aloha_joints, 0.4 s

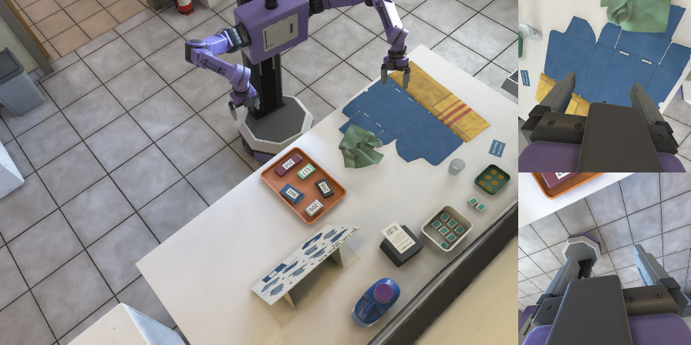R joints 144 51 52 74 69 133 146, 518 -399 303, 0 0 -100, 0 -100 0, 94. L joints 119 40 67 69 -48 -80 -24, 685 257 217, 42 -17 -89, -88 -32 -35, 94. Torso joints 705. Base. Camera 1510 -770 1637, -46 18 -87, 49 87 -8
[2.073, 0.700, 1.172, 1.209, -0.831, -1.392, -0.427, 1.00, 2.511, 0.895, 0.900, 1.288, 1.200, 2.322, 2.552, 1.00, 0.705, 0.000, 0.000, 0.000]

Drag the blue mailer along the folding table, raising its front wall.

[2.003, 0.784, 1.320, 1.182, -0.907, -1.468, -0.533, 1.00, 2.510, 0.895, 0.900, 1.287, 1.200, 2.322, 2.551, 1.00, 0.705, 0.000, 0.000, 0.000]
